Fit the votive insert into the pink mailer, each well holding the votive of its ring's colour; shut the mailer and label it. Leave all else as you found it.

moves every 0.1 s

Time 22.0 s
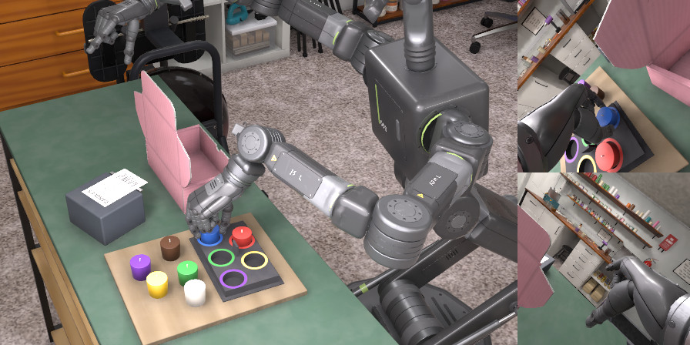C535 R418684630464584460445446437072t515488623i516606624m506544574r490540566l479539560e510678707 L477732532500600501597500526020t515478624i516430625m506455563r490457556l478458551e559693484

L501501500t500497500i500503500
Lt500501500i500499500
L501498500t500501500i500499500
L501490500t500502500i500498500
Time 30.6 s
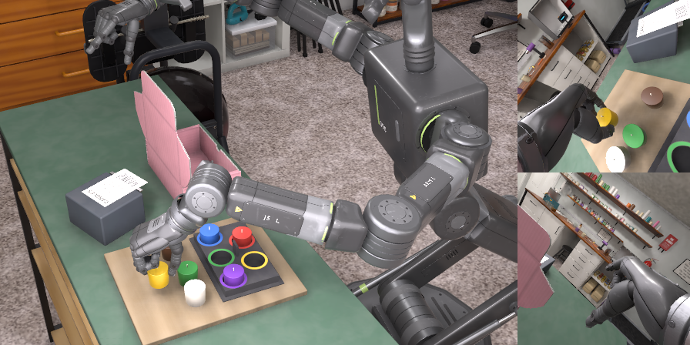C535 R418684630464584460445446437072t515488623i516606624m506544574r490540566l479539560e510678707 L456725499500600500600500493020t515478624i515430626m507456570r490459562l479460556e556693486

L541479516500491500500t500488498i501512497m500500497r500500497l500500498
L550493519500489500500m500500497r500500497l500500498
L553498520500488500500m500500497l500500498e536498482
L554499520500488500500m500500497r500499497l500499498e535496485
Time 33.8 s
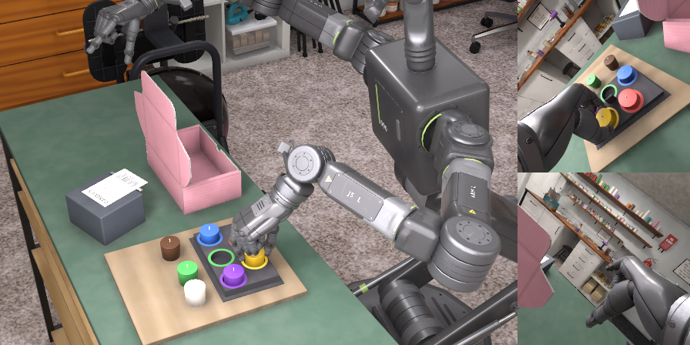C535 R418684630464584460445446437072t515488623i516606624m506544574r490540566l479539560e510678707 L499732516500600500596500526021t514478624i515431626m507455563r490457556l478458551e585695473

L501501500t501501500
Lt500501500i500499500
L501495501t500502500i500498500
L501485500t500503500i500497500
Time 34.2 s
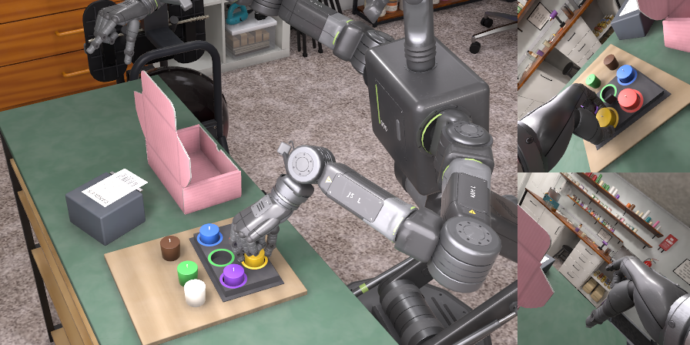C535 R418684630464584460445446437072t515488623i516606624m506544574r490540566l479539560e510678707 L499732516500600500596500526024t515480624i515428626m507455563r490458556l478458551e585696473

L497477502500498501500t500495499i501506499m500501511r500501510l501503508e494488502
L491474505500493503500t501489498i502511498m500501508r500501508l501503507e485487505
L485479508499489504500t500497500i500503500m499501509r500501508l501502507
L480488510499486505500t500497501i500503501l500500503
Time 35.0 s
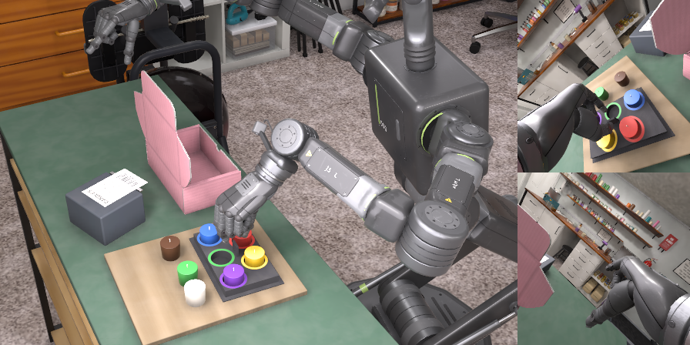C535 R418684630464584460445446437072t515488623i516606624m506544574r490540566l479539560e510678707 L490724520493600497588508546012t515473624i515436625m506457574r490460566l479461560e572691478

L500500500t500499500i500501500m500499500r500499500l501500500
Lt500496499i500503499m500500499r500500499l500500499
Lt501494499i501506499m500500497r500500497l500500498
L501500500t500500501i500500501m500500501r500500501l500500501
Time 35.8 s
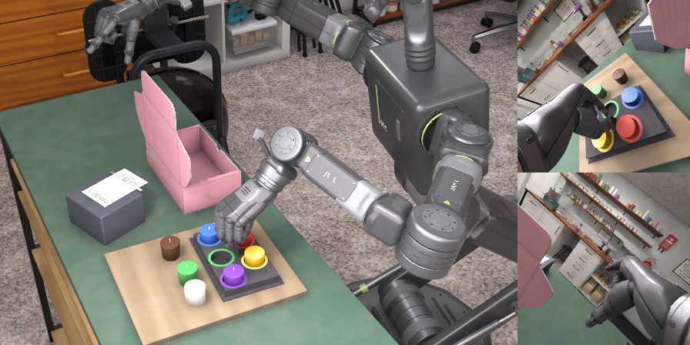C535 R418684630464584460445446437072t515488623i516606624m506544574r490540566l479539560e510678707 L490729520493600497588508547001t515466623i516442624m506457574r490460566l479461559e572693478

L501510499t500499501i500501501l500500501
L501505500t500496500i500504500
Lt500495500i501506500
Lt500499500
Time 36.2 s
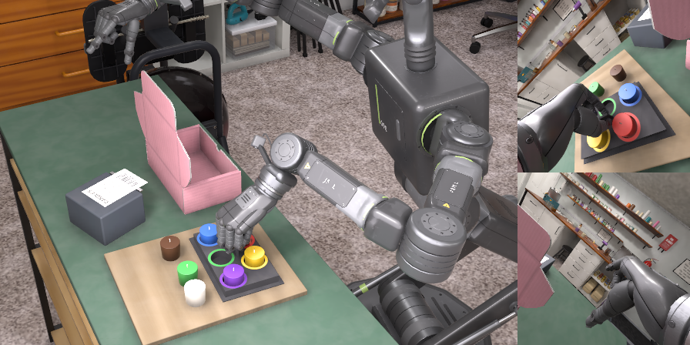C535 R418684630464584460445446437072t515488623i516606624m506544574r490540566l479539560e510678707 L490732520493600497588508547000t515465624i516444626m506457574r490460566l479461560e572694477

Lt500501500i501505500
Lt500497499i500503499m500500499r500500499l500500499
Lt501490497i501509496m500500497r500500497l500500498
L501498500t501483494i502514493l501500497
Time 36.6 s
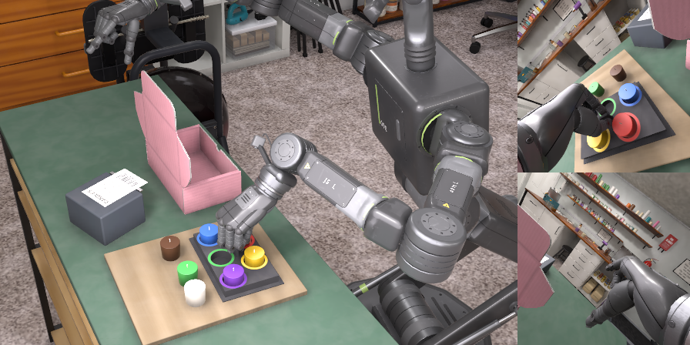C535 R418684630464584460445446437072t515488623i516606624m506544574r490540566l479539560e510678707 L490732520493600497588508547000t515464624i517449625m506457573r490460565l478461559e572694477

L502492501t502482493i503514493m500500497r500500497
L504484504t502479493i503516493m500500497r500500497l501499497
L510478514500499500500t502481494m500500497r500500497e494487504
L517476526500498500500i501518492m500500497r500500497l500500498
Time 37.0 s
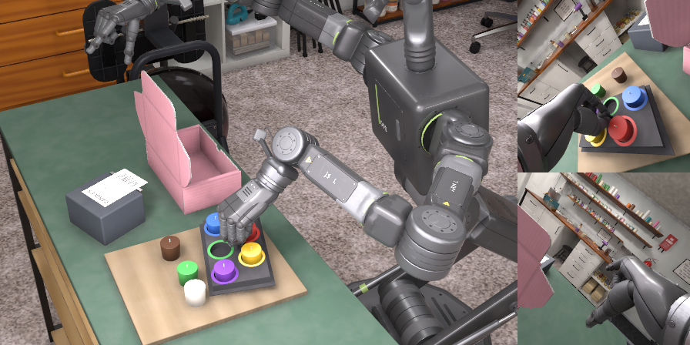C535 R418684630464584460445446437072t515488623i516606624m506544574r490540566l479539560e510678707 L491728522493600497588508547000t513461624i517447626m506457569r490460562l479460555e571692478

L520473537500497500500t504484495i503520492m500500497r500500497l500500498
L518472544500496500500
L506472547500496500500i502519492m500500497r500499497l500499498
L494475549500496500500t505482493m500500497l500499498e457473534
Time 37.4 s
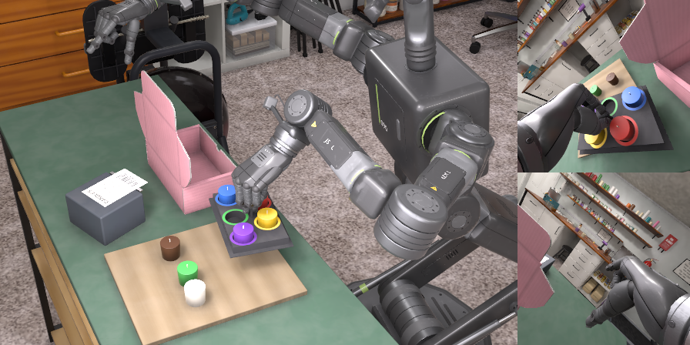C535 R418684630464584460445446437072t515488623i516606624m506544574r490540566l479539560e510678707 L497718537493600496586508551000t513462625i516448626m506457566r490460559l479460553e561685484

L482479550e458468540
L477484550500498500500m500499498r500499499l500499499e464463543
L474489550e467468547
L474494549500499500500e467480547
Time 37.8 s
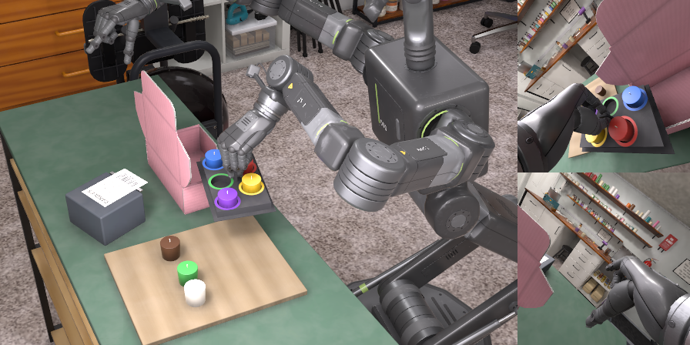C535 R418684631464584460445446437072t515488623i516606624m506544574r490540566l479539560e510678707 L488711557493600496584508554000t514462624i518448626m506456563r490459557l478459552e547672500

L473500548t505482493i502517492r499499499e467493547
L472500548e469497548
L472500549e473499549
L473499548e477499549
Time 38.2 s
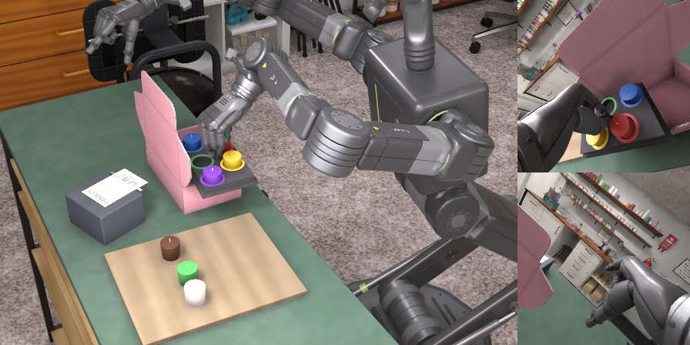C535 R418684631464584460445446437072t515488623i516606624m506544574r490540566l479539560e510678707 L477712576494600496584508554000t515461624i516447626m506455563r490458556l478458551e535670519

L476501544e481502546
L479500538e485502542
L485500528e490503532
L490499518e494502522
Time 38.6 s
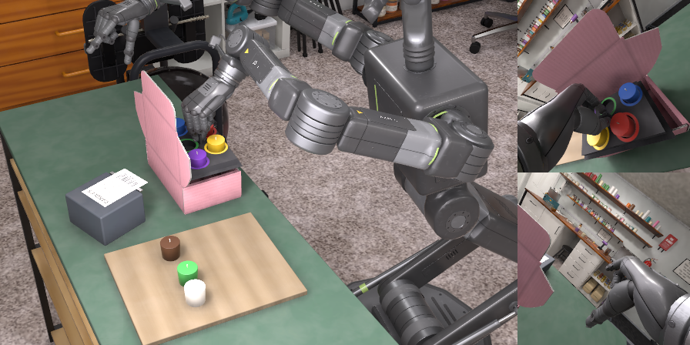C535 R418684631464584460445446437072t515488623i516606624m506544574r490540566l479539560e510678707 L469713591494600496584508554000t515461624i516447626m506455563r490458556l478458551e529670535

L496498508
L499498502
hold
hold
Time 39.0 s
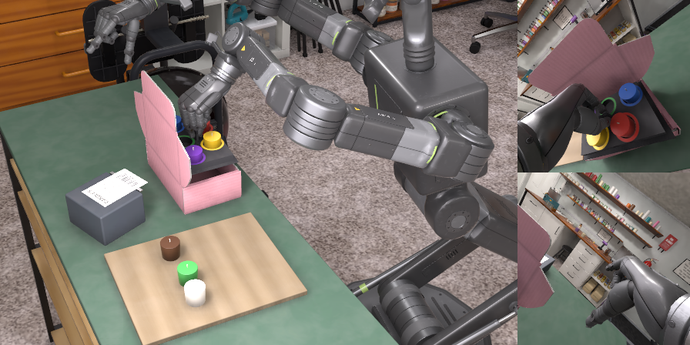C535 R418684631464584460445446437072t515488623i516606624m506544574r490540566l479539560e510678707 L467713593493600496584508554000t515461624i516447626m506455563r490458556l478458551e528670538

hold
hold
hold
L503498499
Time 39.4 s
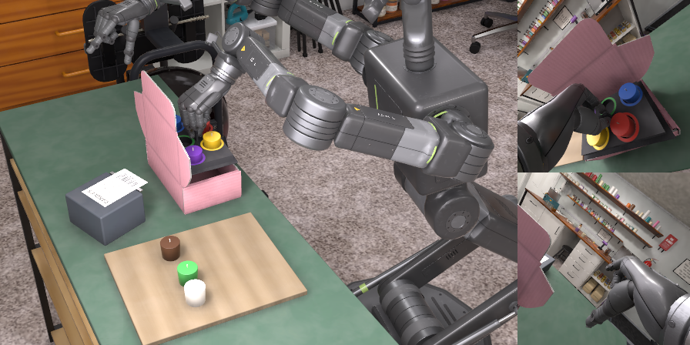C535 R418684631464584460445446437072t515488623i516606624m506544574r490540566l479539560e510678707 L467713593493600496584508554000t515461624i517447626m506455563r490458556l478458551e528670538

hold
hold
hold
L498502497499498500500
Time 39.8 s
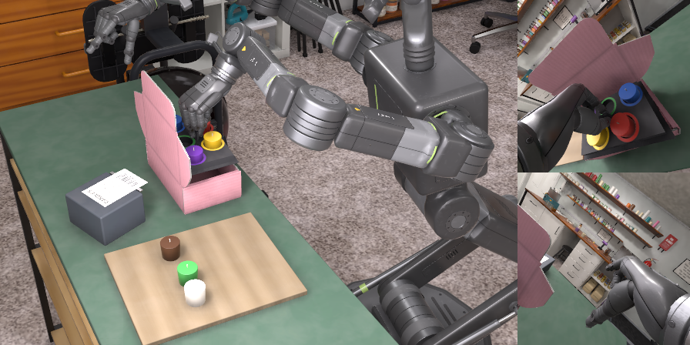C535 R418684631464584460445446437072t515488623i516606624m506544574r490540566l479539560e510678707 L467713593493600496584508554000t515461624i517447626m506455563r490458556l478458551e528670538

L495507495497496500500
L494513495497495500500
L495517497497496500500
L498523498
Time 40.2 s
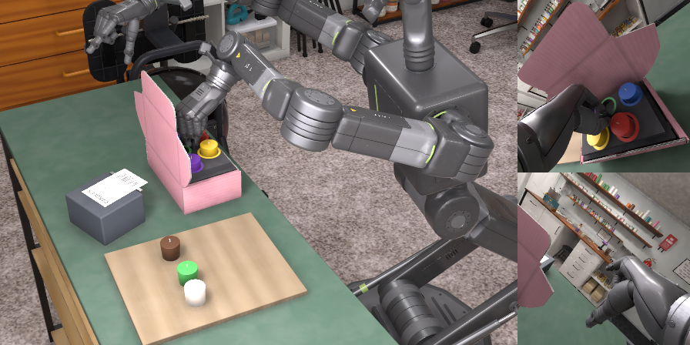C535 R418684631464584460445446437072t515488623i516606624m506544574r490540566l479539560e510678707 L465719592494599492581510558000t515461624i517447626m506455563r490458556l478458551e527673540

L500526499
L502529499
L502530499
L502525499e495521499
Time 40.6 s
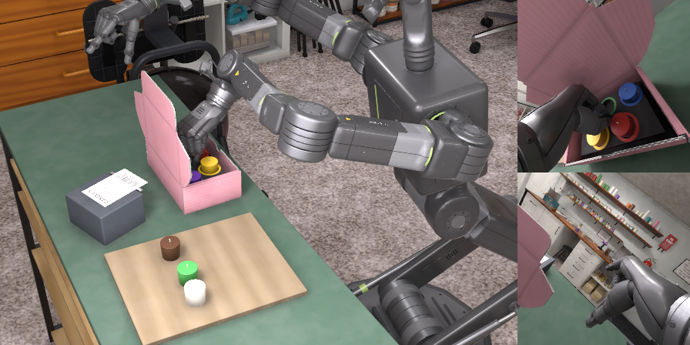C535 R418684631464584460445446437072t515488623i516606624m506544574r490540566l479539560e510678707 L465730592494599491580510558000t515461624i517447626m506455563r490458556l478458551e525679540

L501517499e496519499
L501508499
hold
hold
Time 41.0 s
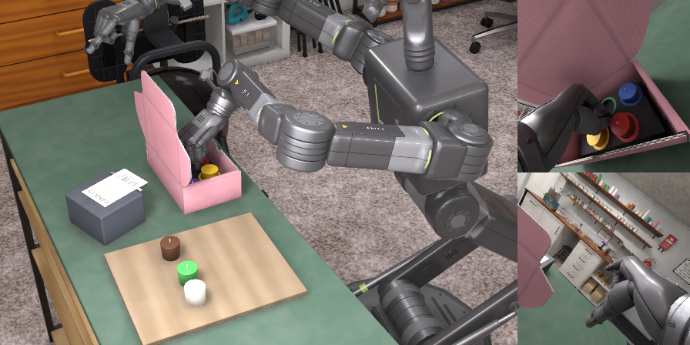C535 R418684631464584460445446437072t515488623i516606624m506544574r490540566l479539560e510678707 L465734591494599491580510559000t515461624i517447626m506455563r490458556l478458551e524684539

hold
L501499500t502491497i501509497
L501500500t499500500i500501500
Lt500501500i500499500
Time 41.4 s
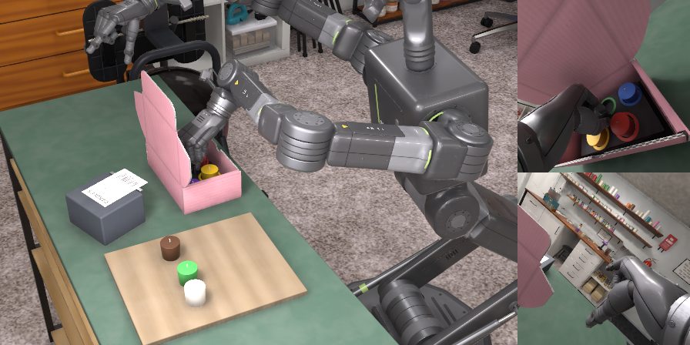C535 R418684631464584460445446437072t515488623i516606624m506544574r490540566l479539560e510678707 L465734592494599491580510559000t514462624i516446626m506455563r490458556l478458551e524684539

L502498499t500502500i500499500
L502488499t501502500i500498500
L503476497t500499500i500501500
L509463489498503499500t501504500i500495499m500500501r500500501
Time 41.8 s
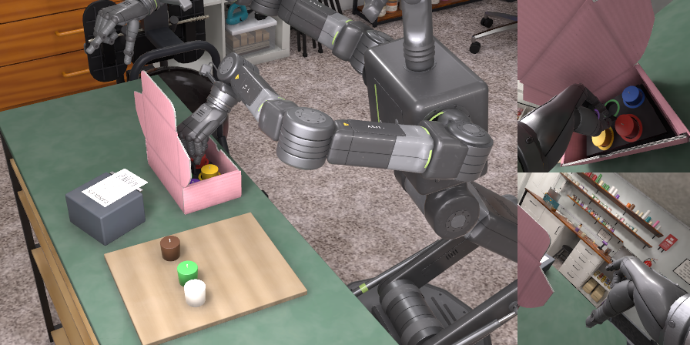C535 R418684631464584460445446437072t515488623i516606624m506544574r490540566l479539560e510678707 L465729591494599491581510558000t515464624i516445626m506455563r490458556l478458551e524682539

L517458478495507497500t500510500i499490499m500502504r500502503l500502504
L526464466493510496500t501515500i499483500m500501507r500502506l500501503e516475466
L532477459492511496500t500517500i499482500m500500504r500501504l501503504
L536489454491512496500t500511500m500500503r500500503l501502503e524481453
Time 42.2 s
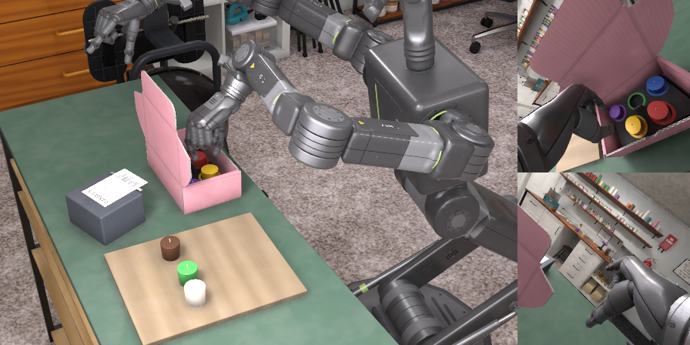C535 R418684630464584460445446437072t515488623i516606624m506544574r490540566l479539560e510678707 L475717578497598483588511546023t515480625i515427626m506456569r490460561l478461555e530674527

L537494453491512496500m500500502r500500502l501501503e529481453
L537496453491512496500m500500505r500500502e532484454
L537497452491512496500r500500502l501500502e533492455
L530500448491513495500r500500502e535501453
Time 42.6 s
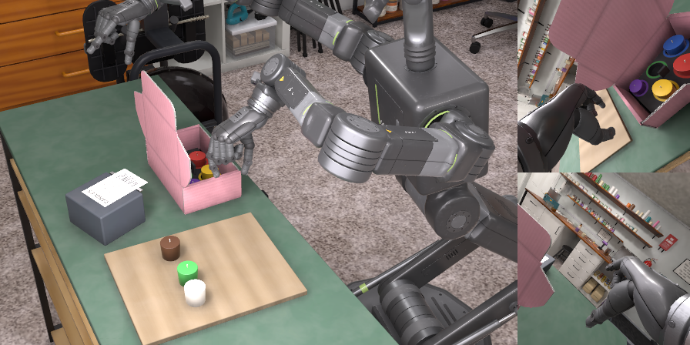C535 R418685631464584460445446437072t515488623i516606624m506544574r490540566l479539560e510678707 L489716559497596471595511530028t515483625i515423625m506457573r490460564l479462558e542668509

L519500445491513495500r500500502l500500501e537503456
L503502443491513495500r500500502l500499501e534508462
L490505445491512495500e527515469
L477506446491512496500e520522474
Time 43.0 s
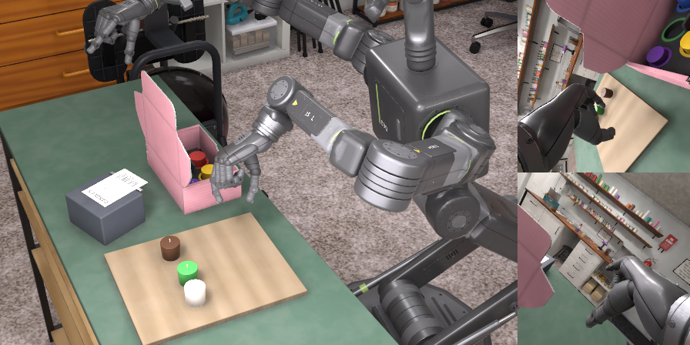C535 R418684630464584460445446437072t515488623i516606624m506544574r490540566l479539560e510678707 L489717538498592460599507512028t515483625i515423625m506456574r490460566l479461559e555671493

L471507449492511496500e515519481
L469506450492511497500
L469506450492511497500
L469507450492511497500
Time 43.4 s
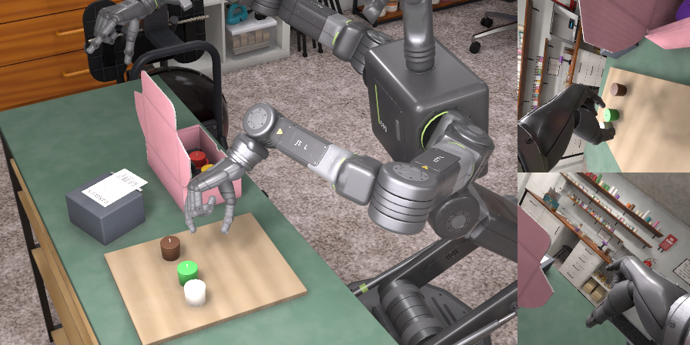C535 R418684631464584460445446437072t515488623i516606624m506544574r490540566l479539560e510678707 L476720518496587451600503497028t515483625i515423625m506456574r490460566l479461560e560677487

L471509454493510498500
L479513467495507499500
L489515481497504499500
L496511493498502500500
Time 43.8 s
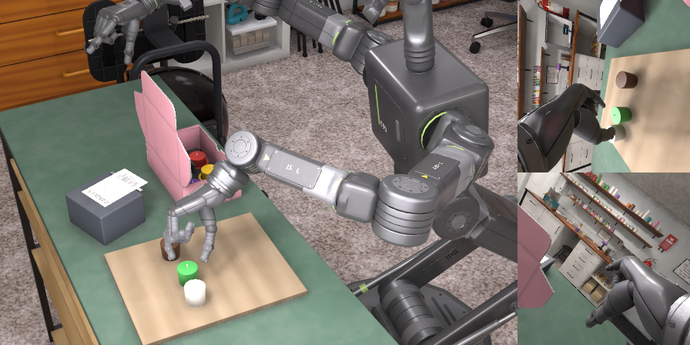C535 R418684630464584460445446437072t515488623i516606624m506544574r490540566l479539560e510678707 L469725506494584447599500488028t515483625i515423625m506456574r490460566l479461560e561682485

hold
hold
hold
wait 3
L501499501
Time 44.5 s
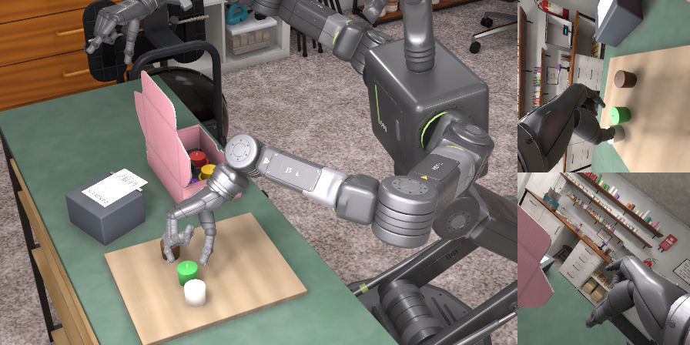C535 R418684630464584460445446437072t515488623i516606624m506544574r490540566l479539560e510678707 L468726506493584446599500488028t515483625i515423625m506456574r490460566l479461560e561683485

hold
hold
hold
R497503497t500503501i500498501 L500506500e498501501
R493509492t500508501i500492501 L500514500t500497500i500503500e497504501
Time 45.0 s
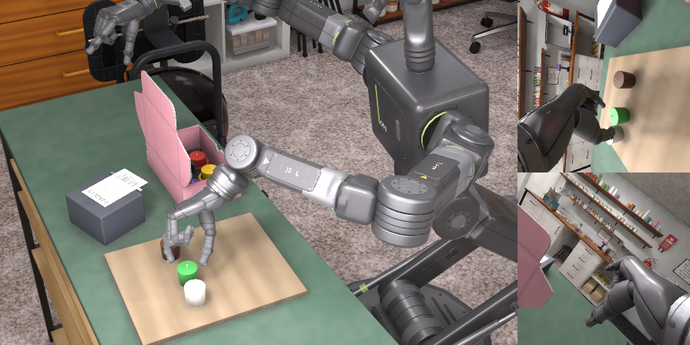C535 R417685630464584460445446437070t515489623i516604624m506544574r490540566l479539560e510679707 L468727506493584446599500488028t515483625i515423625m506456574r490460566l479461560e561683485

R495520485500499500500t500511501i500489501 L500519500t500495500i500505500e498505500
R500527479t500512500i500488500 L501517500t500495500i500505500
R504527480t500512500 L501510501t500495500i500505500
R505519485t500512500i500492499 Lt500495500i500505500
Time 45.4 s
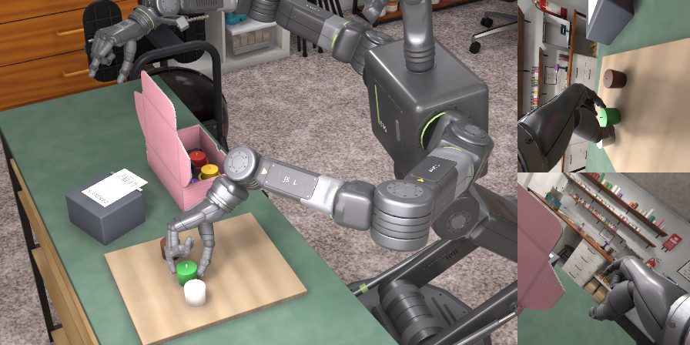C535 R416695623464584459445446436047t515504624i516590625m506544574r490540566l479539560e507681705 L468733506493584446599500488021t515479625i515428626m506456574r490460566l479461560e561684485

R504509493t500513500i500488500 Lt500499500i500501500
Rt500504500i500495500l500500499 L502497500t501495499i501505499m500500499r500500499l500500499
Rt500508500i500492500m500500497r500500497l500500498 L501488500t501490498i501510498m500500497r500500497l500500497
Rt500502500i500497500m500499500r500500499l500500499 L502475501t501488497i501512497l501500497
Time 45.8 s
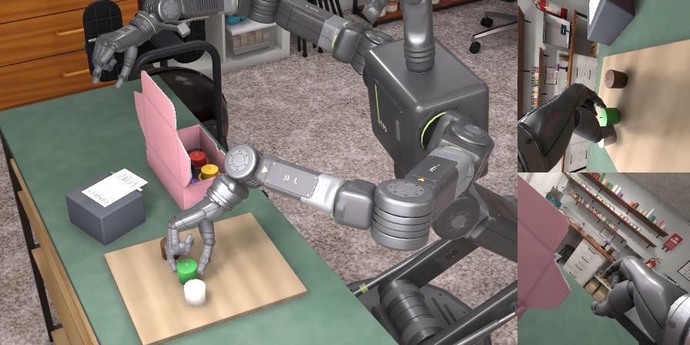C535 R417697622464584459445446436033t515514624i516580625m506544573r490540565l479539559e507682705 L468731506493584446599500488020t515477625i516429626m506456572r490460564l478461558e561684485

Rt500501500 L505461509500501500500m500500497r500500497
Rt500505500i500493500m500500499r500501500l500500499 L510456520500504500500t501488497i501513497m500500497r500500497l501499498
Rt500501500i500499500m500501500r500500501l500500501 L518467536500506500500m500500497l501500498e500482504
L524482548500508500500m500500497r500500497l500500498e498486506
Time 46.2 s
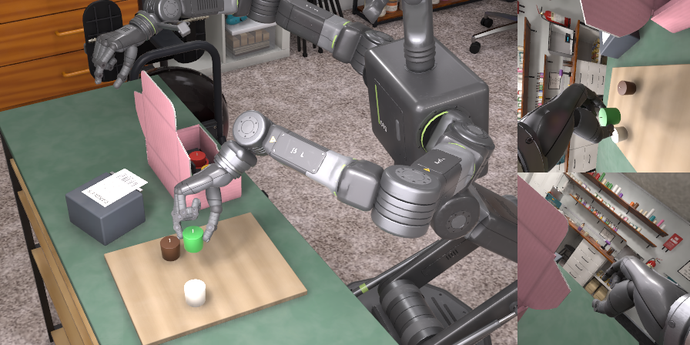C535 R417696622464584459445446436027t515517624i516576625m506544573r490540565l479539559e507682705 L472717516490584447598500482019t515477624i515430625m506456568r490460561l479460555e562678486

Rt500498500 L527494555500509500500m500500497r500500497l500500498e495489507
Rm500500501 L527496557500510500500e492491508
L528497557500510500500m500500497r500499497l500499498e490490510
L527496556500510500500e487489513
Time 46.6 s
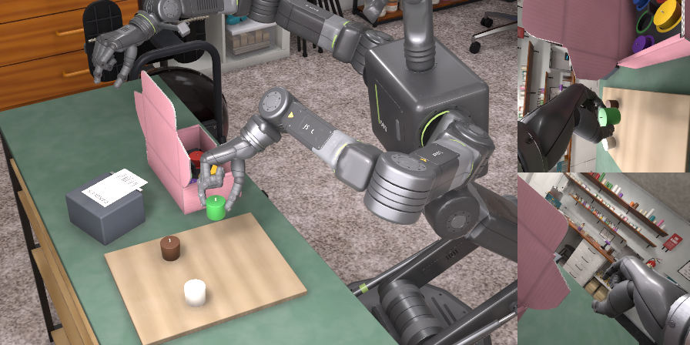C535 R417696622464584459445446436030t515516624i516578625m506544574r490540566l479539560e507682705 L482716538483584448595501470019t515477624i515430625m506456565r490460558l479460553e559674489

L524497558501511499500e481489520
L515495559501511499500t500488498m500499498r500499499l500499499e477488524
L500497557500511499500
L483497554500512500500
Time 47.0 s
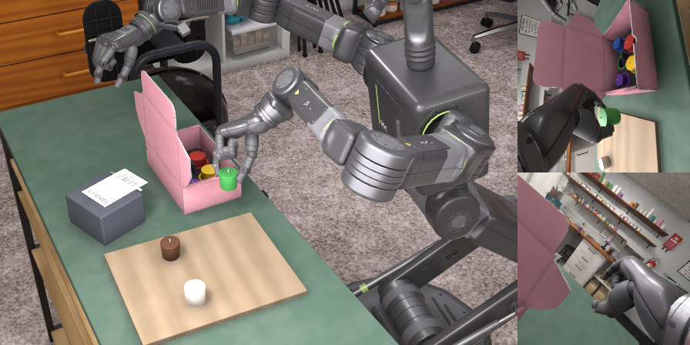C535 R417696622464584459445446436030t515516624i516578625m506544574r490540566l479539560e507682705 L486715560476584451590500456020t515478624i515430625m506455563r490458557l478459551e551669498

L468498548500512500500i502512498r499499499
L459498543501511500500e471502535
L456501541501508500500
L457505541501506501500
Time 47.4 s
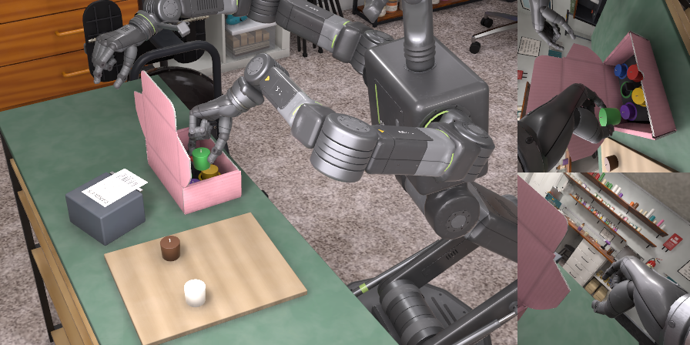C535 R417696622464584459445446436030t515516624i516578625m506544574r490540566l479539560e507682705 L470715578471584455583499445020t515477624i515430626m506455562r489458556l478459551e539670512

L463518538
L469527532500502501500
L480531519
L490526507
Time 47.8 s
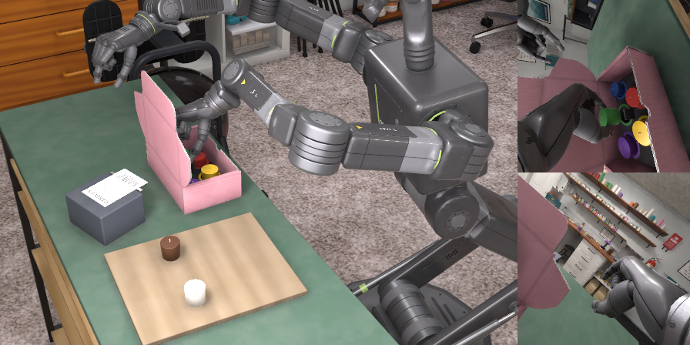C535 R417697622464584459445446436030t515516624i516578625m506544574r490540566l479539560e507682705 L459725589470584455582499443020t515477624i515430626m506455562r489458556l478459551e530676526

L497516500e497508502
L500506498
hold
hold
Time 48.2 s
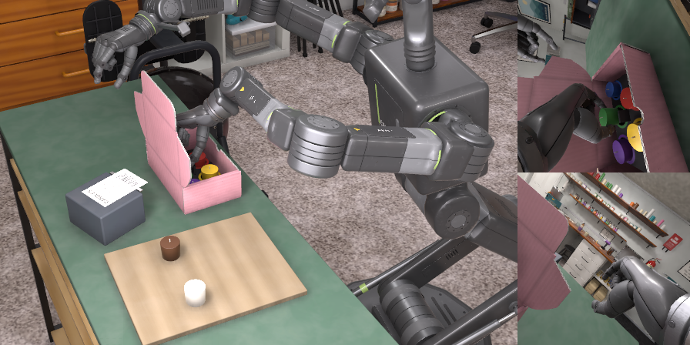C535 R417696622464584459445446436030t515516624i516578625m506544574r490540566l479539560e507682705 L458728589469584455582500443020t515477624i515430626m506455562r489458556l478459551e529678526

hold
R501499499
hold
L501498498
hold
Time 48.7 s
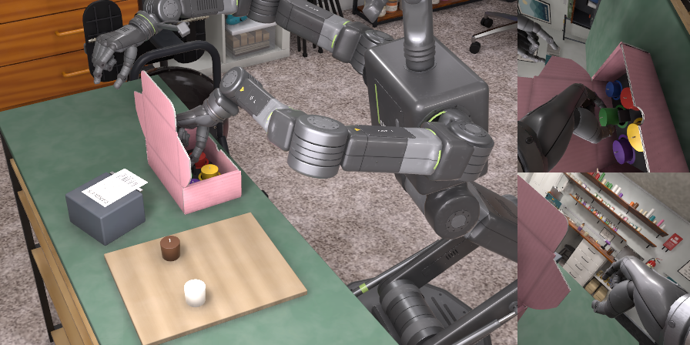C535 R417697622464584459445446436030t515516624i516578625m506544574r490540566l479539560e507682704 L458728589469584455582500443020t515477624i515430626m506455562r489458556l478459551e529678526

hold
hold
L502505499
L502511498
L503516498
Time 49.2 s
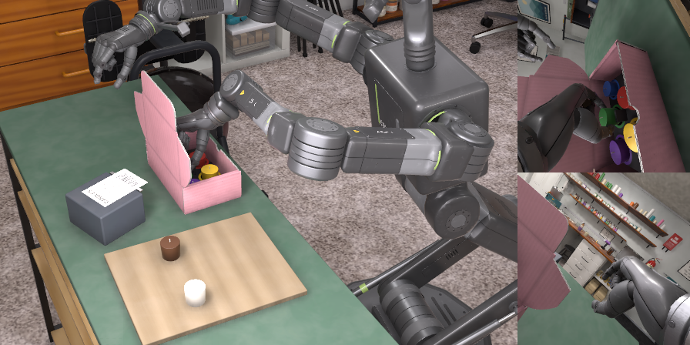C535 R417697622464584459445446436030t515516624i516578625m506544574r490540566l479539560e507682704 L458731588469584455582500443020t515477624i515430626m506455562r489458556l478459551e529679526

L502514499
hold
L501502500
hold
hold
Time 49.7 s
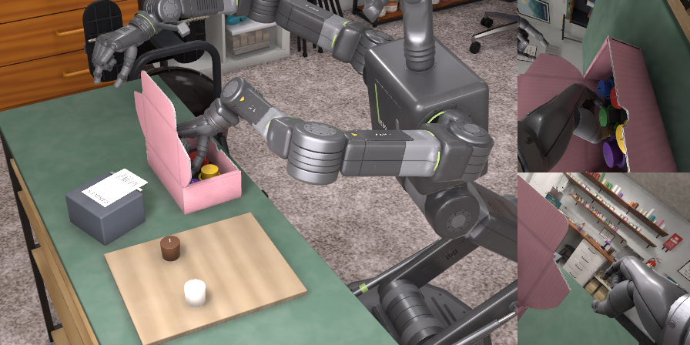C535 R417697622464584459445446436030t515516624i516578625m506544574r490540566l479539560e507682704 L458734588469584455582500443020t515477624i515430626m506455562r489458556l478459551e528681525

L501500499t501494499i501506499
L501501499t500499500i500501500
Lt500501500i500499500
L502498499t500502500i500498500
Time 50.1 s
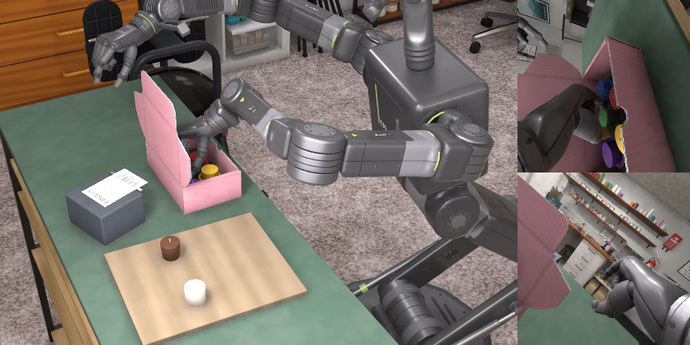C535 R417696622464584459445446436030t515516624i516578625m506544574r490540566l479539560e507682704 L458735588469584455582500443022t515479625i515428626m506455562r489458556l478459551e528682525

L503487500t500502500i500498500
L506474499501499501500t500499500i500501500
L514460493504497503500t500505500i500495500m500500501r500500501l500500501e510478490
L523453484507494505500i500494500m500501506r500500503
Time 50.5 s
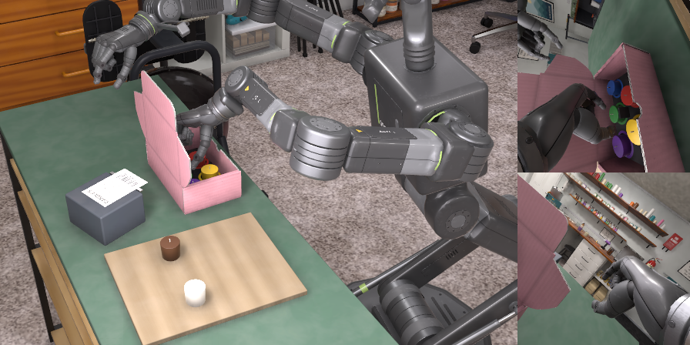C535 R417697622464584459445446436030t515516624i516578625m506544574r490540566l479539560e507682704 L462724587468585457583503445026t515482625i515425626m506455563r490458557l478459552e530678524

L530456472511492507500m500500507r500501503l501502505
L534464464514490508500m500500506r500502507l501501503
L535473459515488509500m500500506
L536476459515487509500m500501505r500500504l501502503e534500454
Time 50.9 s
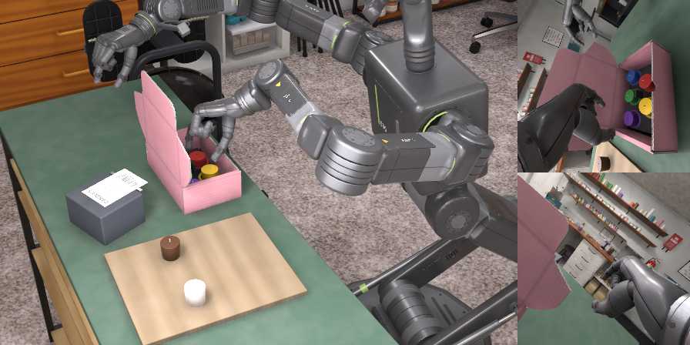C535 R417696622464584459445446436030t515516624i516578625m506544574r490540566l479539560e507682704 L474712574463587468588522459031t514485624i515421626m506456572r490460564l478460555e541673507

L535478459515487509500r500500502l501502503e536503457
L535477459516488509500r500500502e540505459
L533478459516488509500l500500502e542507462
L526479459515488509500e541509466
